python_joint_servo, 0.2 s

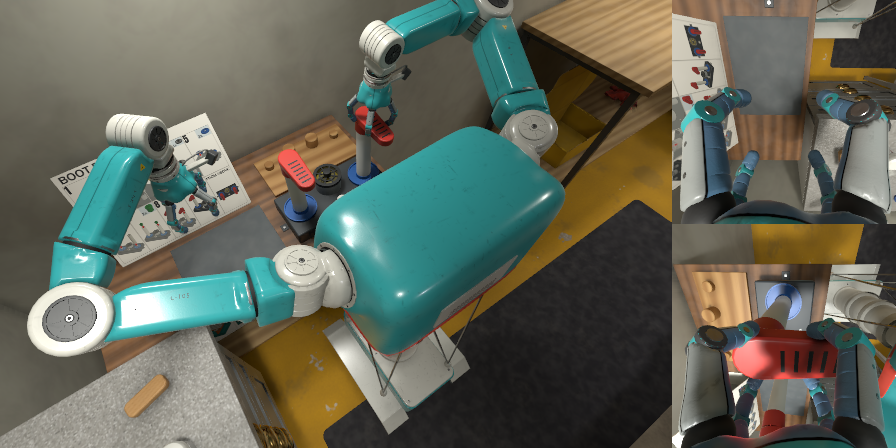R joints 104 50 -66 119 107 -94 -41, 352 -102 291, 12 0 -99, -69 71 -8, 66, tips 0 -41 123, 38 0 123, 0 39 122, -42 0 123. L joints 86 97 -59 119 -64 100 -89, 346 378 309, 0 -2 -100, -71 -71 1, 87, tips 0 50 123, 50 0 123, 0 -50 123, -49 0 123. Torso joints 424. Base. Camera -196 328 914, 46 -25 -85, -55 -83 -6
right.servo_j([1.810, 0.865, -1.145, 2.076, 1.873, -1.642, -0.716])
right.gripper.move(0.066)
right.move_thumb(0.000, -0.041, 0.123)
right.move_index(0.038, 0.000, 0.123)
right.move_middle(0.000, 0.039, 0.122)
right.move_ring(-0.042, 0.000, 0.123)
left.servo_j([1.505, 1.698, -1.021, 2.078, -1.116, 1.753, -1.560])
left.gripper.move(0.087)
left.move_thumb(0.000, 0.050, 0.123)
left.move_index(0.050, 0.000, 0.123)
left.move_middle(0.000, -0.050, 0.123)
left.move_ring(-0.049, 0.000, 0.123)
torso.move(0.424)
base.move(0.000, 0.000, 0.000)

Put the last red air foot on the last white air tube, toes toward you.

right.servo_j([1.806, 0.862, -1.148, 2.067, 1.872, -1.644, -0.725])
right.gripper.move(0.052)
right.move_thumb(0.000, -0.010, 0.111)
right.move_index(-0.004, 0.001, 0.102)
right.move_middle(0.002, -0.003, 0.102)
right.move_ring(0.003, 0.001, 0.103)
left.move_ring(-0.050, 0.000, 0.123)
